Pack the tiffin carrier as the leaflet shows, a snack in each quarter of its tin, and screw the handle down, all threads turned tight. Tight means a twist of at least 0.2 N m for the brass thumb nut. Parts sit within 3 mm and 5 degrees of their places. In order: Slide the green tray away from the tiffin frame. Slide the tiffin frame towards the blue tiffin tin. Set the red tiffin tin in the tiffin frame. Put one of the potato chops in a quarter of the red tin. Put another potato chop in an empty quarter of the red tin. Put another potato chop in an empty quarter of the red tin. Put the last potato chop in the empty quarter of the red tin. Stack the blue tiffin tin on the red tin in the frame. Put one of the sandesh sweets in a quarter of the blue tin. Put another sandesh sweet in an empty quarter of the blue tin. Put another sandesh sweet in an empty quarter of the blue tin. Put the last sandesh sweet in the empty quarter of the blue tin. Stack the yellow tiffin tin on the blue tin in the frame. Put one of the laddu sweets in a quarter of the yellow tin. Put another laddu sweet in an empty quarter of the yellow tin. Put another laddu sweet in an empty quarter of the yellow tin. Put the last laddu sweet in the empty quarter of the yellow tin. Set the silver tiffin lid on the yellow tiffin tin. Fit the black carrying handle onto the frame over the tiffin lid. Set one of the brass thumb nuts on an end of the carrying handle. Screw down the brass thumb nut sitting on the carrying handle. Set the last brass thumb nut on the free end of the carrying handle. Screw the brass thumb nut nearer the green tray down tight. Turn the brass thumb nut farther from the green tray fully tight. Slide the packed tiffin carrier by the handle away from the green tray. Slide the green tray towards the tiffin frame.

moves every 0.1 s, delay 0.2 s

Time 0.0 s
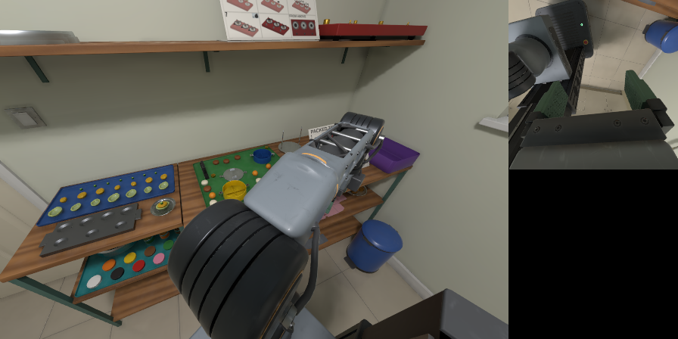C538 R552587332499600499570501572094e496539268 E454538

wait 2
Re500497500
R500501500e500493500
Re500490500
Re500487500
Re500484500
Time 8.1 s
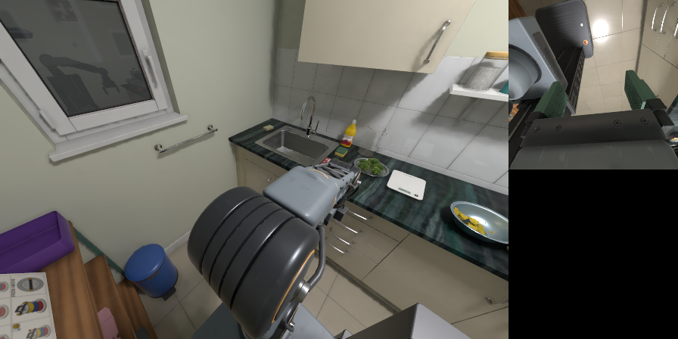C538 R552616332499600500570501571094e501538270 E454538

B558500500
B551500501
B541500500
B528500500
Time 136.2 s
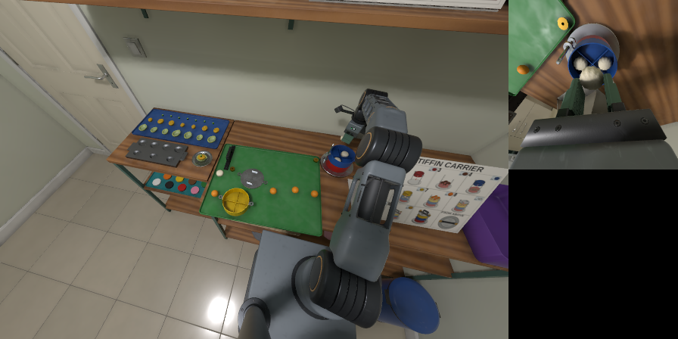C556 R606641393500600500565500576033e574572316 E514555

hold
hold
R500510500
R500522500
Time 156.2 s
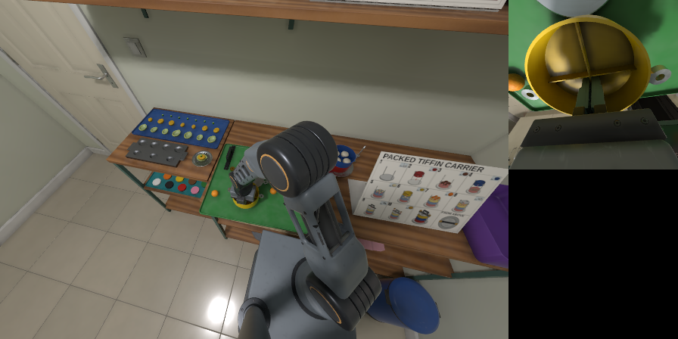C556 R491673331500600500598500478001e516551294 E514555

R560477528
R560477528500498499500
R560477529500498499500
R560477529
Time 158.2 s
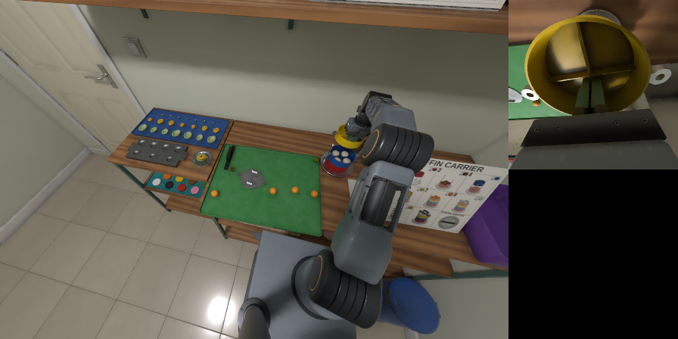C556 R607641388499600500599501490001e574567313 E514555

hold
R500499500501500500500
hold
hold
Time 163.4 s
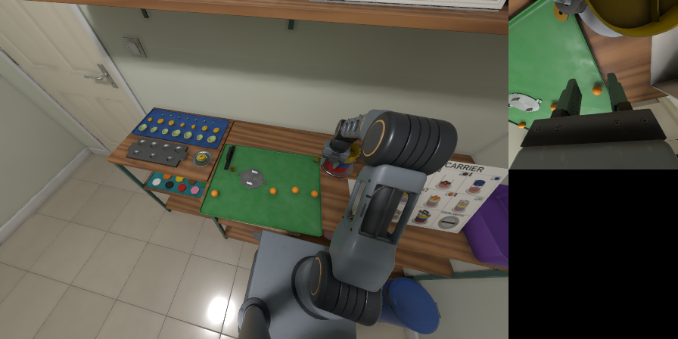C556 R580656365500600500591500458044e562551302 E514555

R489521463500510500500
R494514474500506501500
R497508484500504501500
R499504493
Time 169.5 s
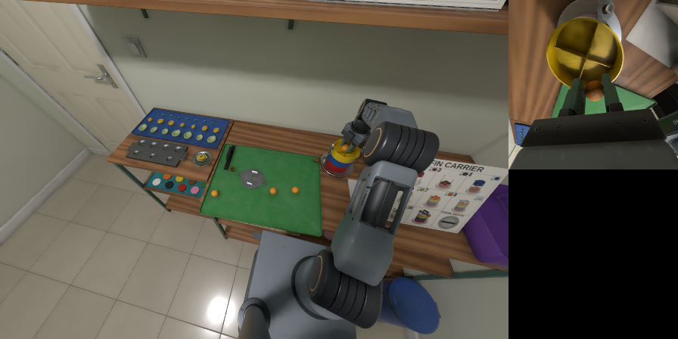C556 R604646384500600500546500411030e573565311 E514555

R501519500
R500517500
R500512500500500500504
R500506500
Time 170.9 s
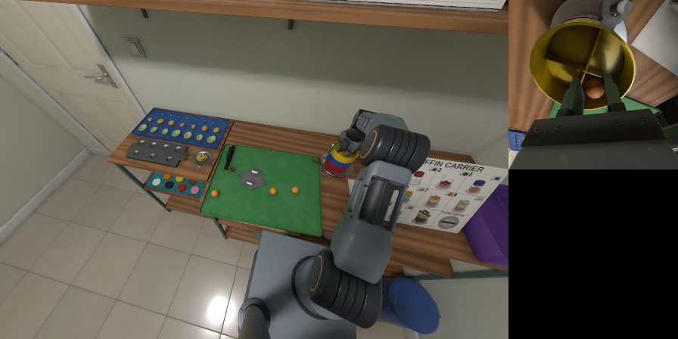C556 R604655384500600500546500411034e574569314 E514555

R480482488
R470496482
R461510476500502500500
R456517472500503500500
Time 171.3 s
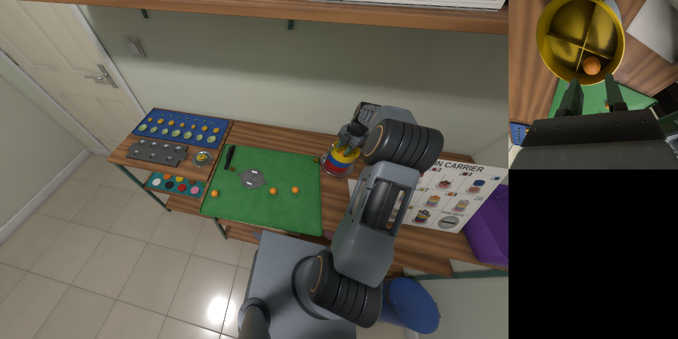C556 R598647380500600500546500411041e571561309 E514555

R452521470500504500500
R451521470500503500500
R451522470500503501500
R451522469500503501500
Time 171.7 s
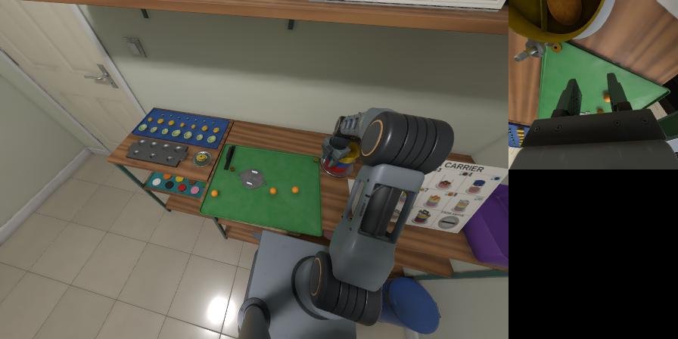C556 R579654368500600500542500409044e562552303 E514555

R452522470500503501500
R453521471500502500500
R459518475499502500500
R467515479500502501500
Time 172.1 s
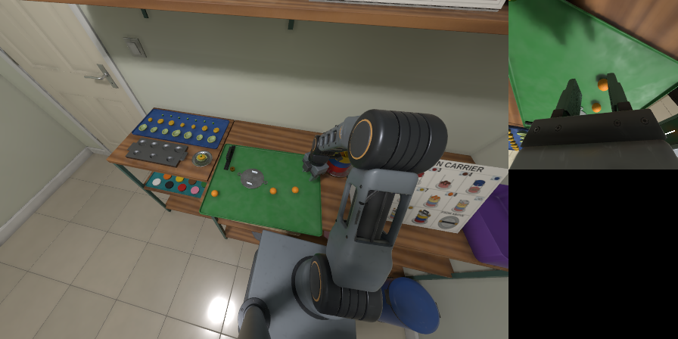C556 R559663355500600500538500407044e554548300 E514555

R478510486
R486506491
R493503497
R498501499
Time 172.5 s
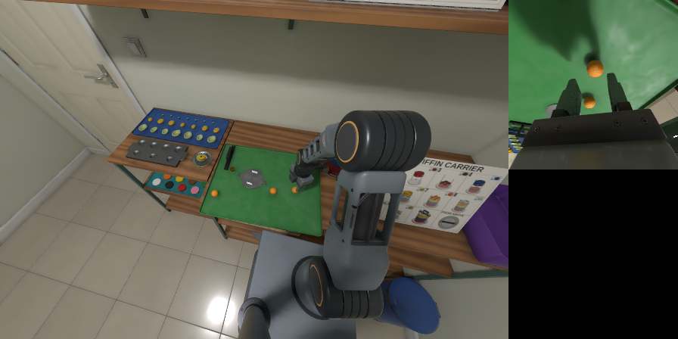C556 R546668347500600501536501407044e547547300 E514555

hold
hold
hold
hold
hold
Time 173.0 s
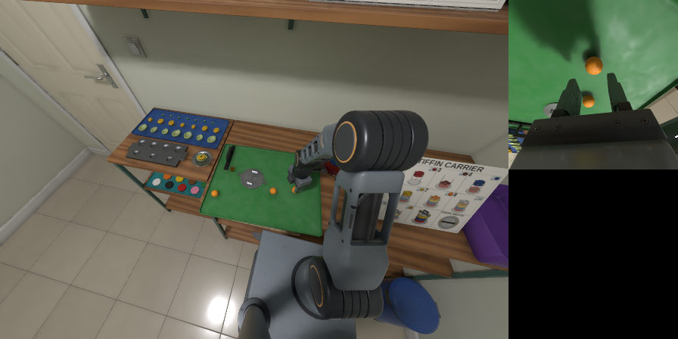C556 R545669346500600500536501407044e546547300 E514555

R500507499
R501515499
R501520499
R501521499500501500497
R500518500
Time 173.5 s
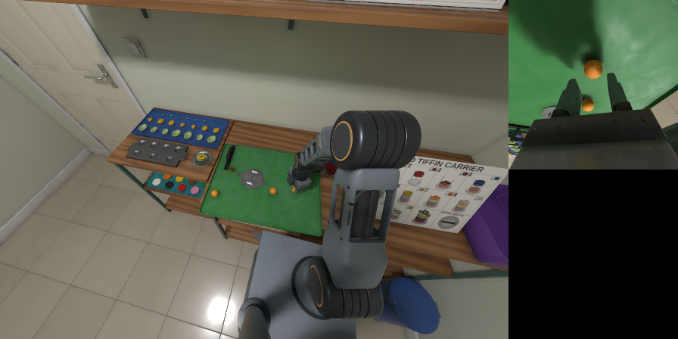C556 R545673346500600500536500407044e547549302 E514555

R500513500500500500500
R500507500
R500503500
R500501500500500500497
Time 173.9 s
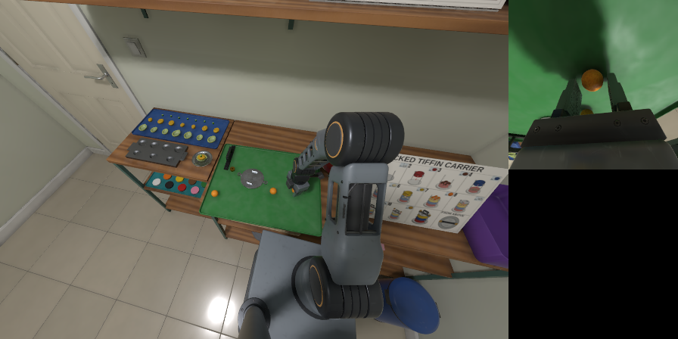C556 R545680346500600500535500406041e547553307 E514555

R500500500
R500499500500500500497
hold
R500500500500500500497
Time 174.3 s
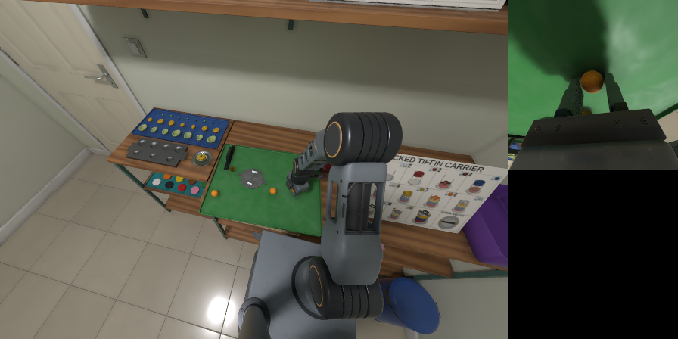C556 R545680346500600500535500406035e547554308 E514555

hold
R500500500500500500497
hold
R500500500500500500497
R500499501500500500497
R502492502
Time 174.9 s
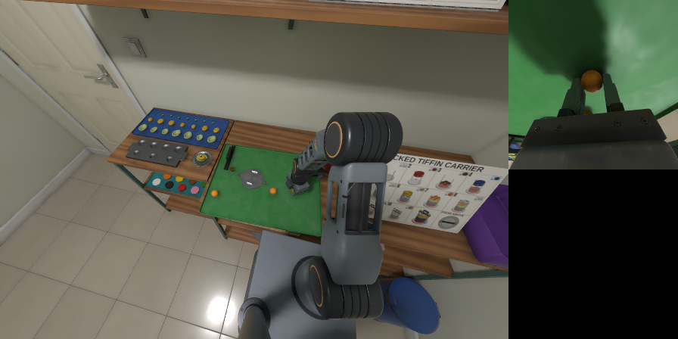C556 R545680346500600500535500406031e546554307 E514555

R505485503500500500497
R512482507
R520481513
R531477521
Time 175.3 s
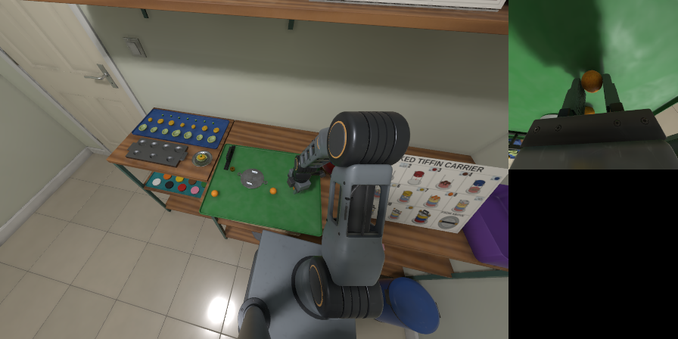C556 R547676347500600500535500406030e547552306 E514555

R540471527
R546467531
R548466532
R548466532500499499500
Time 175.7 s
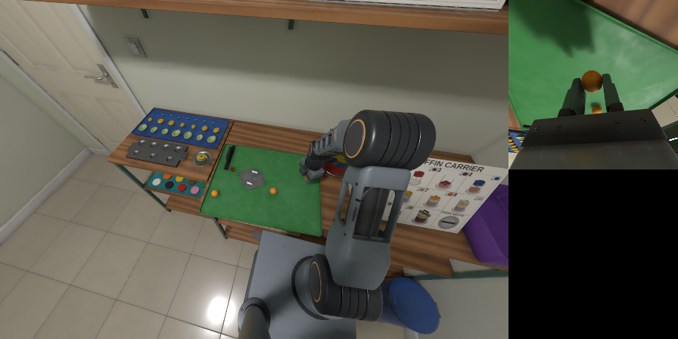C556 R561665357499600500535500406030e553550303 E514555

R548467532
R548468532
R549471533
R551477535
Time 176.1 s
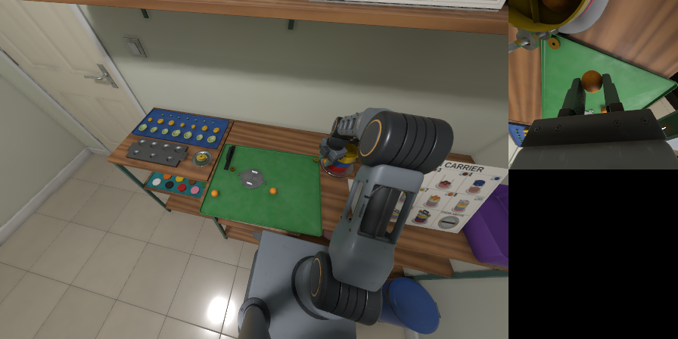C556 R581651371500600500536500407030e561551303 E514555

R551484535
R546490532
R538493527
R527496519
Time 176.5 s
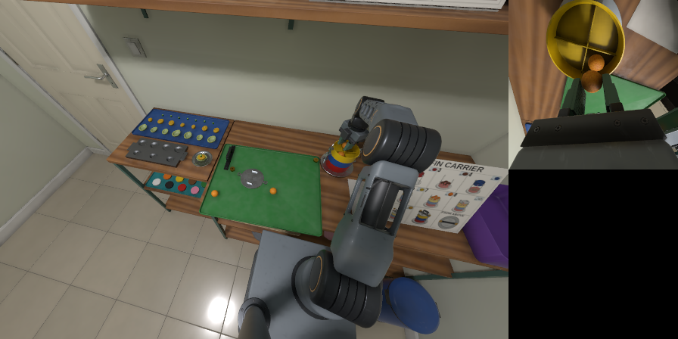C556 R602642385499600500536500407030e571562310 E514555

R517498512
R508498506
hold
hold
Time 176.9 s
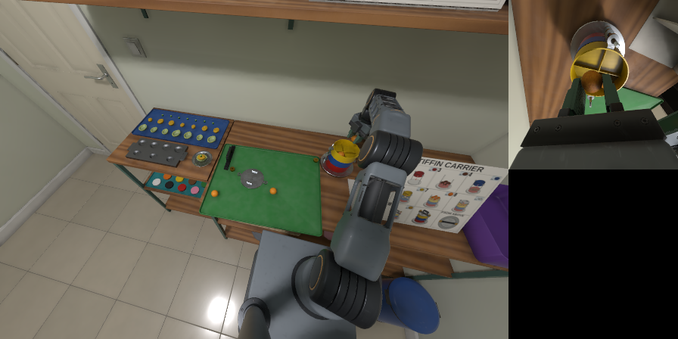C556 R613641392499600500536500407030e577575316 E514555

hold
hold
R499508500
R499516500
R500522501
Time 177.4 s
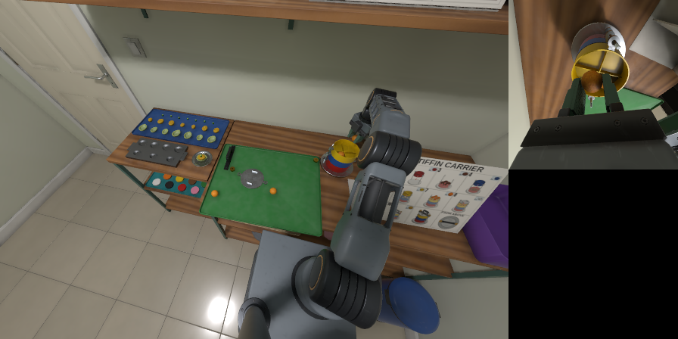C556 R613641393500600500536500407030e578576317 E514555

R500524501
R500525500
R500523500
R500518500
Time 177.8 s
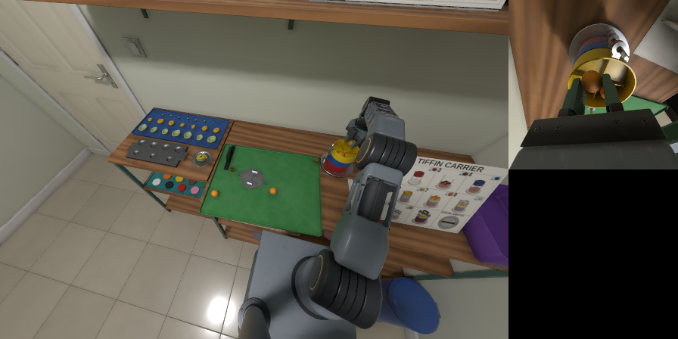C556 R613650393500600500536500407030e578579318 E514555

R500513500500500500504
R500507500
hold
hold
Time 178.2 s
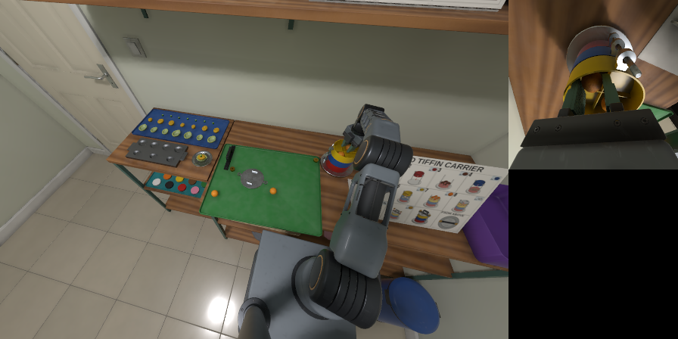C556 R613657393500600500536500407030e579582319 E514555

hold
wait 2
R500491500
R498481498
R491476490
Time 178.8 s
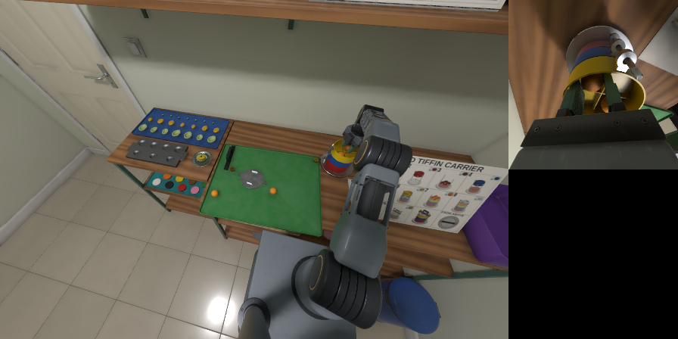C556 R613657393500600500536500407034e579582319 E514555

R481479480500500500510
R469487470
R459495461
R452503459
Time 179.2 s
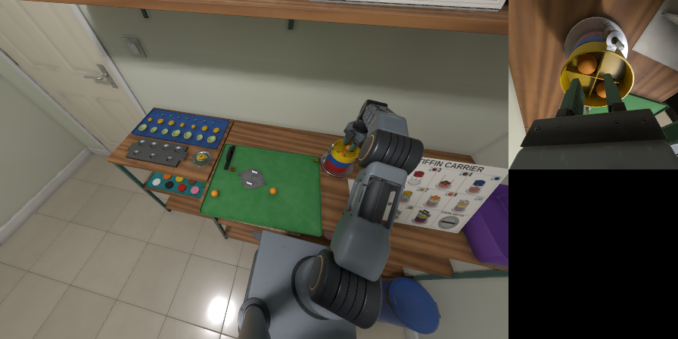C556 R609649389500600500536500407034e576572315 E514555

R448509461
R446514463
R444517465
R442518468
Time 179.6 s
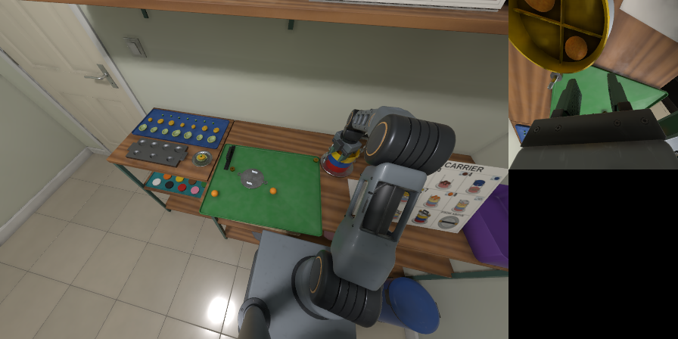C556 R590649372500600501536501407044e566554304 E514555

R441518472
R440518475
R438518477
R437518481
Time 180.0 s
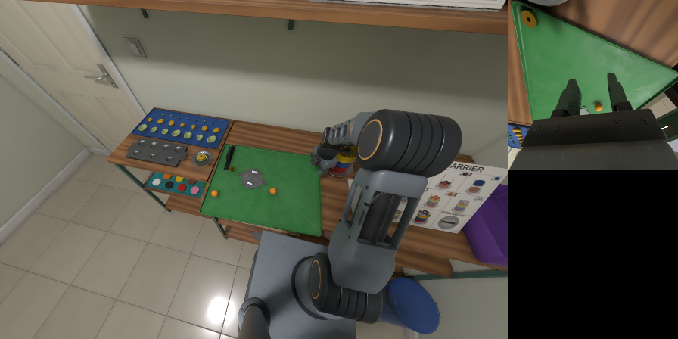C556 R566656358501600500536500407044e555547298 E514555

R437518485500501501500
R442516488
R451513491
R465509494
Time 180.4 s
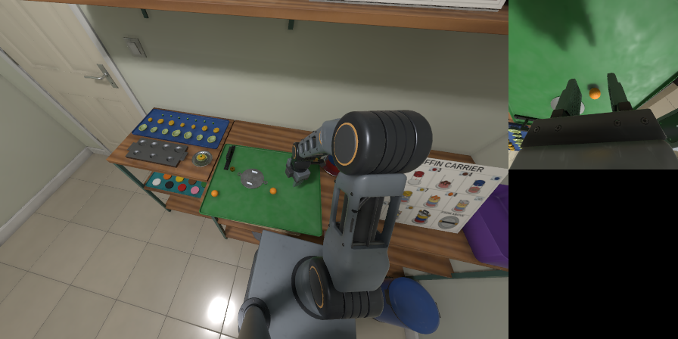C556 R539664349501600500536500407044e544546298 E514555

R478506498
R489503500
hold
hold
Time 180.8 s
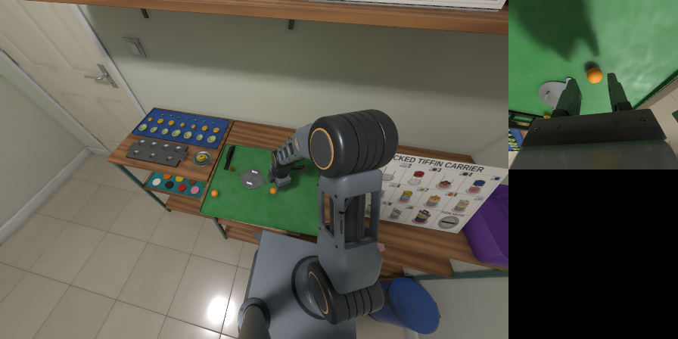C556 R524668346501600500535500406044e536548299 E514555

hold
hold
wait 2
R501507500
R501514499
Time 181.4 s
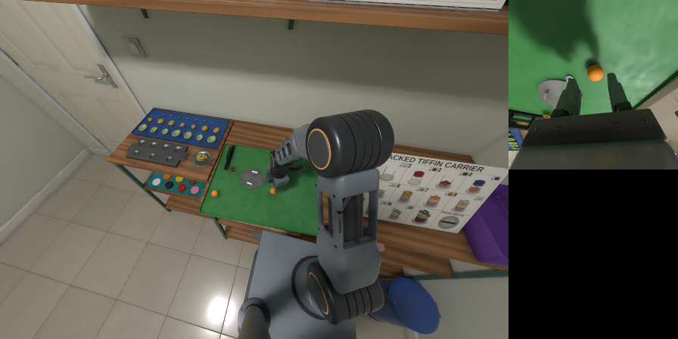C556 R523668346500600500535500406044e535548299 E514555

R501520499
R501521500500500500497
R501518500
R501513500
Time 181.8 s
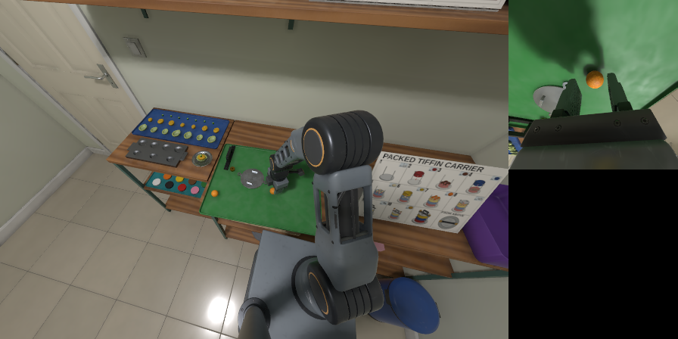C556 R523675346500600500535500406044e535551303 E514555

R500507500
R500503500500500500497
hold
R500500500500500500497
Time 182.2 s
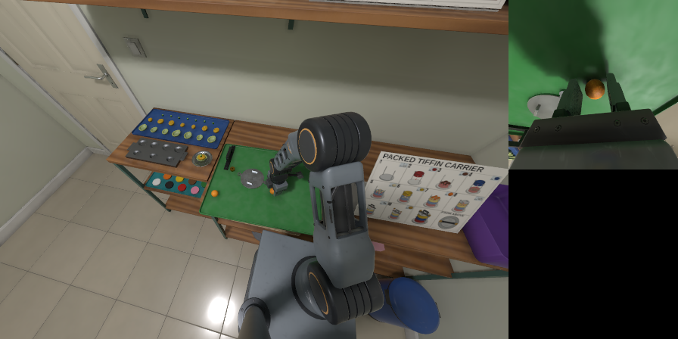C556 R523679346500600500535500406038e534554306 E514555

hold
R500500500500500500497
hold
R500499500500500500497
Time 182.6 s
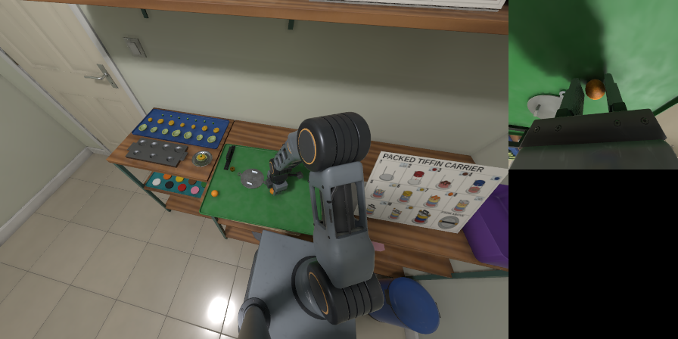C556 R523680346500600500535500406032e534555307 E514555

hold
R500500500500500500497
hold
R500500500500500500497
hold
R500500500500500500497
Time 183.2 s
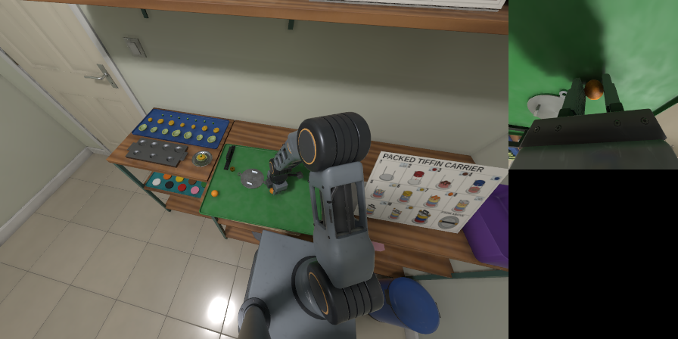C556 R523679346500600500535500406029e534555307 E514555

R501498500
R502492501
R504486502
R506487503500501500500
R509491505500504500500
R517489509500507500500
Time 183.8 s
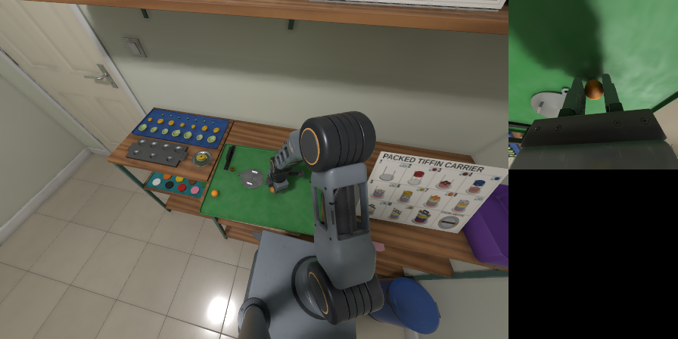C556 R524676347500600500535500406029e535553305 E514555

R527484515500509500500
R539478522500512500500
R547474527500515500500
R551472528500516500500
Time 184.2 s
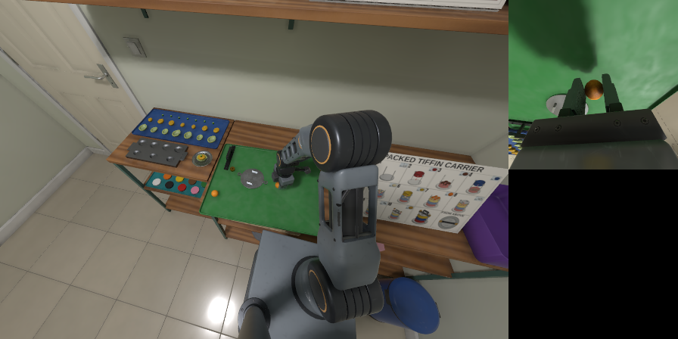C556 R531671350500600500527500404029e539550303 E514555

R552471528500516500500
R551471528500517500500
R551471529500517499500
R551471529500516499500
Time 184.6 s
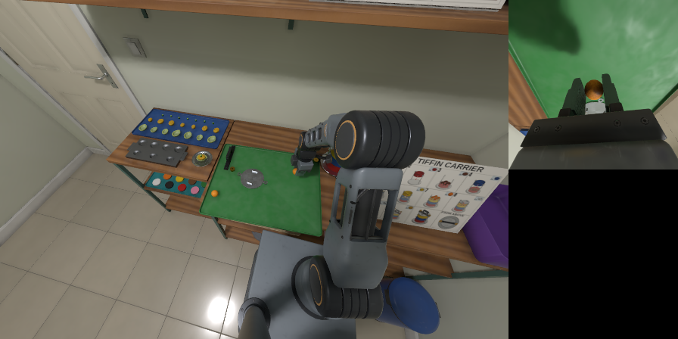C556 R552660362500600500504500400029e550549302 E514555

R550472528500516500500
R550472528500518500500
R549473528500519500500
R547478527500516499500
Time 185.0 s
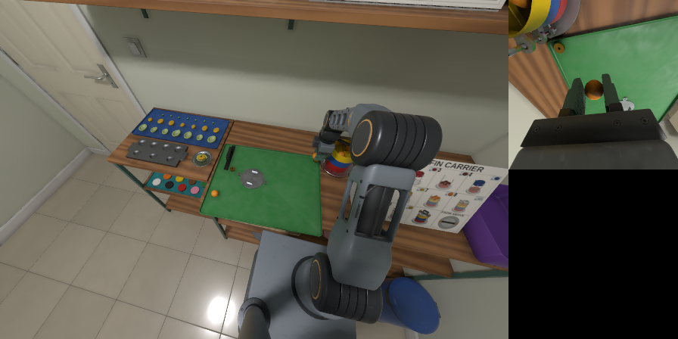C556 R573647375500600500480500402029e559552304 E514555

R544486525500512499500
R541496523501511500500
R536503521501511500500
R526506515500508499500
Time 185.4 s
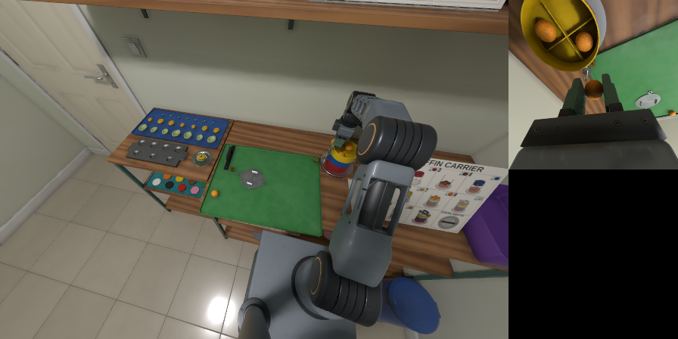C556 R593638387500600499457499409029e567561310 E514555

R515504509500505499500
R507501504
hold
hold
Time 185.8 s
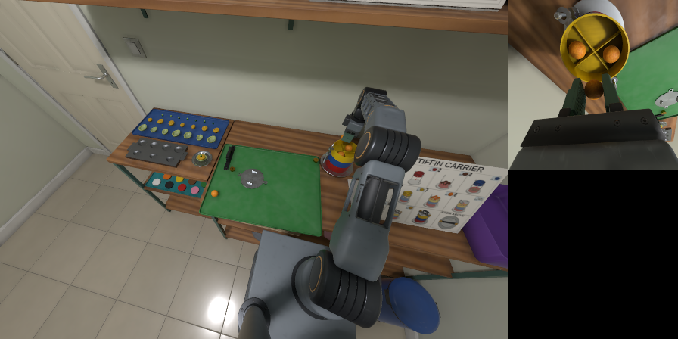C556 R605640393500600499447499415029e574572316 E514555

hold
hold
R500506500
R500513500
R500520500
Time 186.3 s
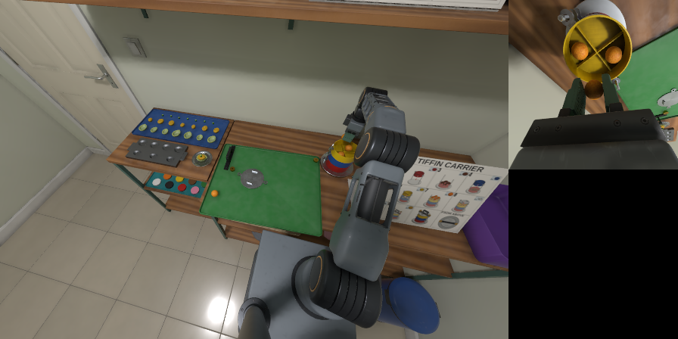C556 R605640394500600500446500416029e574573316 E514555

R500524500
R500523500
R500520500
R500515500
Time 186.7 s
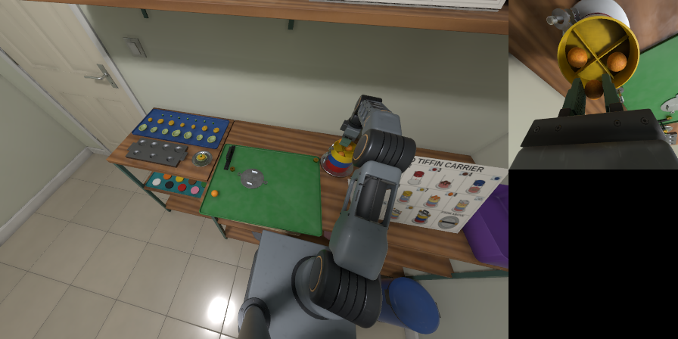C556 R605649393500600500446500416029e574575318 E514555

R500511500500500500505
R500507500
hold
hold
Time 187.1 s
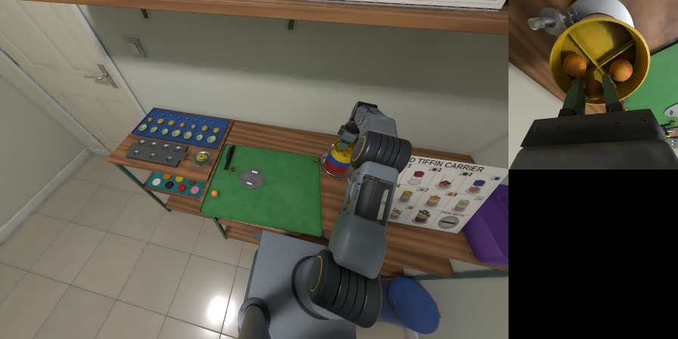C556 R605655393500600500446500416029e575578319 E514555

hold
hold
hold
hold
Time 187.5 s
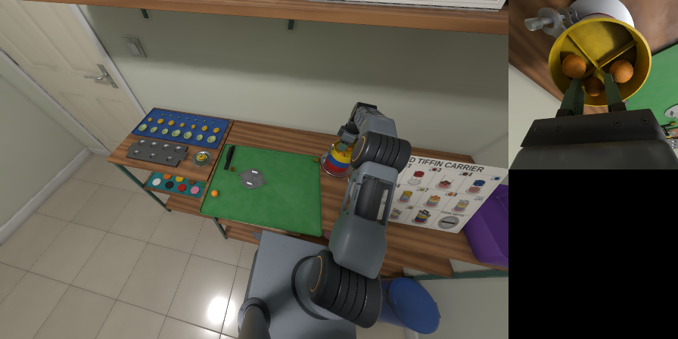C556 R605655393500600500446500416034e575578319 E514555

R499491500
R498481499500500500510
R491471497
R482469494500499500500
R472477491
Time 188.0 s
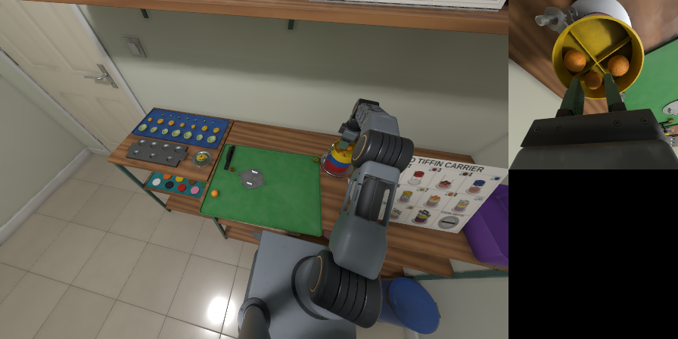C556 R605650393500600500446500416034e574576318 E514555

R464489489500498500500
R453499486
R443503483500498501500
R438506481500497501500
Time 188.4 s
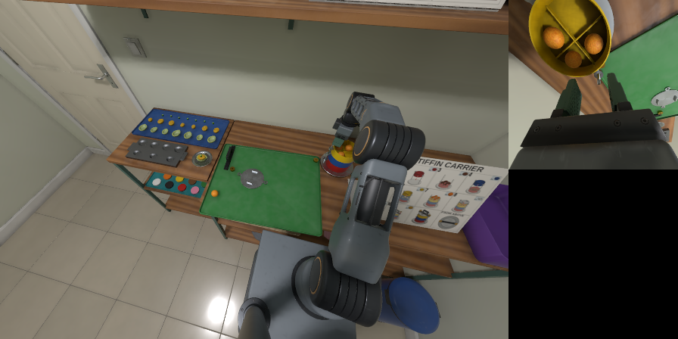C556 R592642389500600500448500415044e568565313 E514555

R438509480500497500500
R438511480500497500500
R438512481500497501500
R439513481500497501500
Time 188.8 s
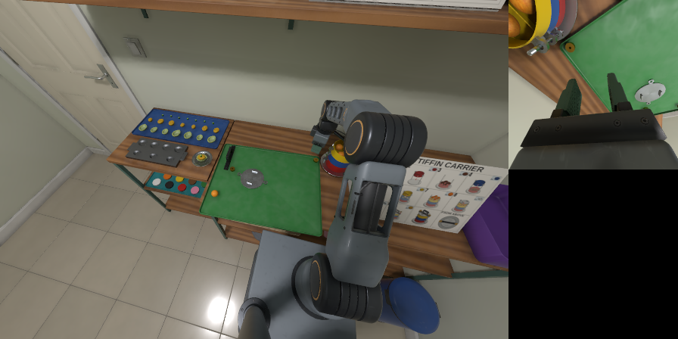C556 R566645381501600500451501413044e557554307 E514555

R439513481
R438512481499498500500
R438512481499497501500
R438512481500497501500
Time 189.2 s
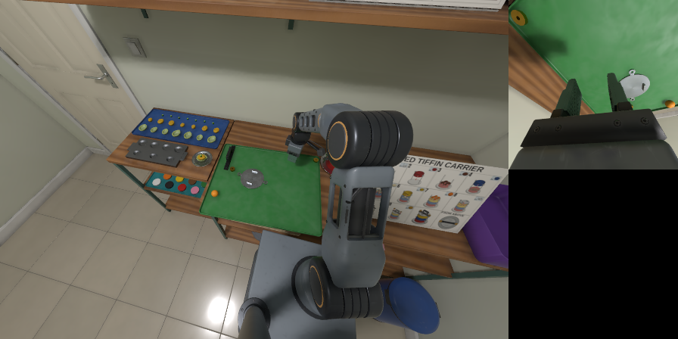C556 R540650372500600500454501411044e546550303 E514555

R438512481500497501500
R438512481500497500500
R438513481500498500500
R438513481500498501500
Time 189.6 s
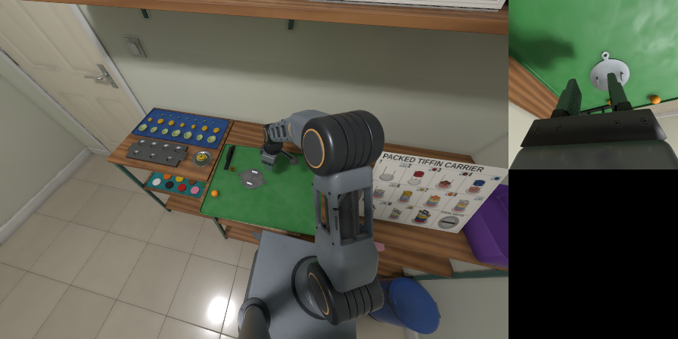C556 R513655364500600500459500409044e534550301 E514555

R438512481500497501500
R438512482500497501500
R438512482500497501500
R438512481
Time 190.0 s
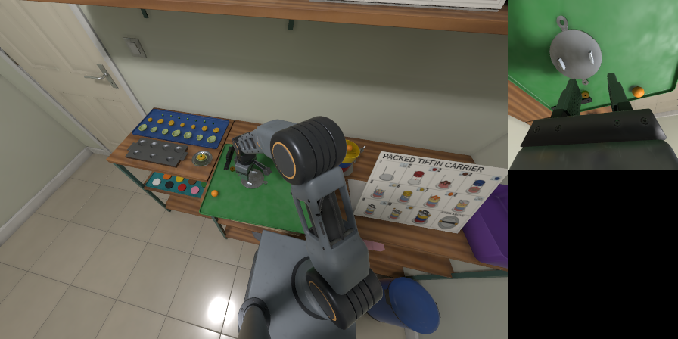C556 R487661355501600500462500408044e521553300 E514555

R440512481500498501500
R447510484500497500500
R456508487
R469506491500499501500
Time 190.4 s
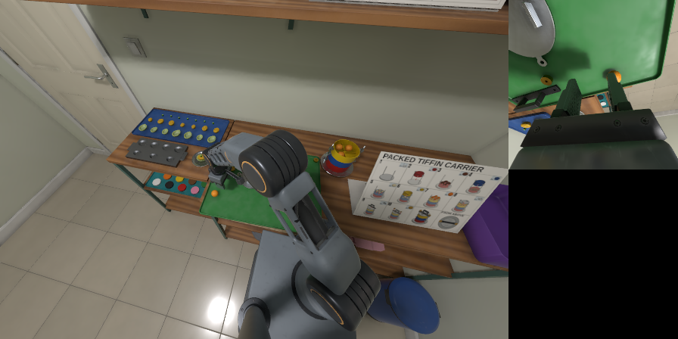C556 R462666347500600500465500406044e508560299 E514555

R481504495500499501500
R492501498
hold
hold
